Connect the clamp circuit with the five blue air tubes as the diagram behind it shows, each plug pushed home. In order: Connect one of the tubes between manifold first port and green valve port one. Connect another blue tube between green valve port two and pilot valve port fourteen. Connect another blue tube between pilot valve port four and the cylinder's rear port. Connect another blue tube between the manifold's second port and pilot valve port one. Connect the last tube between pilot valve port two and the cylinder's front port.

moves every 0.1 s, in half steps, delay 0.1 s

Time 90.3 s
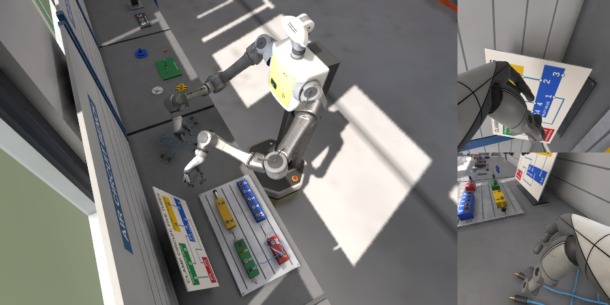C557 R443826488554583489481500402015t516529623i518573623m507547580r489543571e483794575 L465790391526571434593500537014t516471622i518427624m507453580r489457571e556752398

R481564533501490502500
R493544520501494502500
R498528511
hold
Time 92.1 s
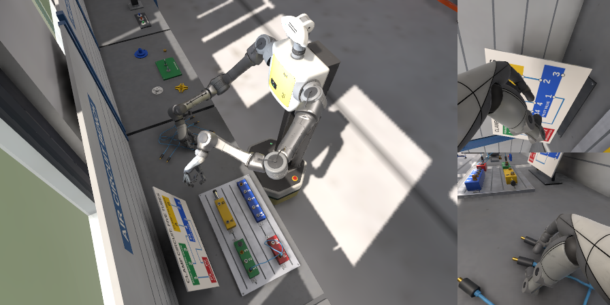C557 R449848493554584492487499401015t516529623i518573623m507547580r489543571e490802577 L465790391526571434593500537014t516471622i518427624m507453580r489457571e556752398

R508506499
R504504500
hold
hold
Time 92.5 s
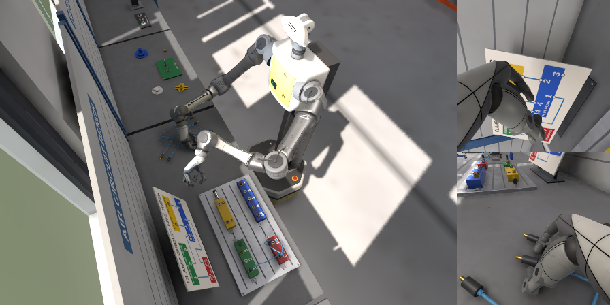C557 R450849492554584493487500401014t516530622i518573623m507547580r489543571e490802577 L465790391526571434593500537014t516471622i518427624m507453580r489457571e556752398

Rt500503500i500497500
Rt500504500i500495500
hold
Rt500504501i500496501
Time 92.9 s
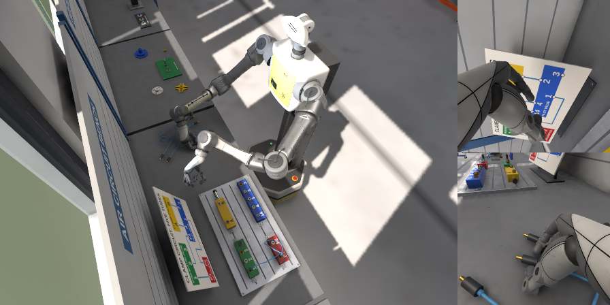C557 R450849492554584493487500401010t517532622i518569623m507547580r489543571e490802577 L465790391526571434593500537014t516471622i518427624m507453580r489457571e556752398

Ri500496501
Rt500504501i500496501
Rt501504500i501495500
Rt501505500i501495500
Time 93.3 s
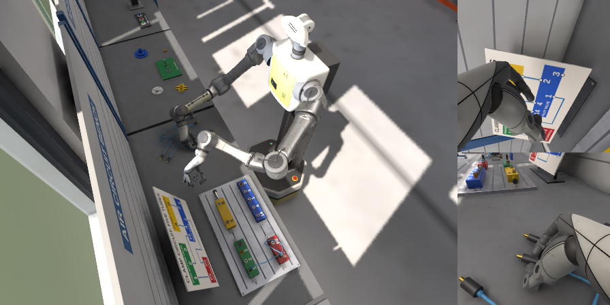C557 R450849492554584493487500401004t517536622i518565624m507547580r489543571e490802577 L465790391526571434593500537014t516471622i518427624m507453580r489457571e556752398

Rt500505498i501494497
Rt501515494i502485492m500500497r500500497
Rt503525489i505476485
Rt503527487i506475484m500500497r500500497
